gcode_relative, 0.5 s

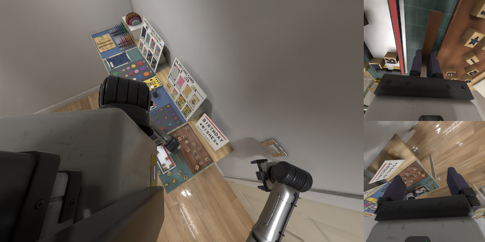R 518 8 1169, 0 0 -100, 0 -100 0, 94. L 118 203 860, 0 0 -100, 91 42 0, 15. Base. Head 85 68. Camera 165 57 1775, 3 37 -93, 100 -9 0

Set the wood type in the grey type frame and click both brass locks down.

T2 G91 G1 X-77.2 Y-24.8 Z11.4 A0.0 B0.0 C0.8 S9.8
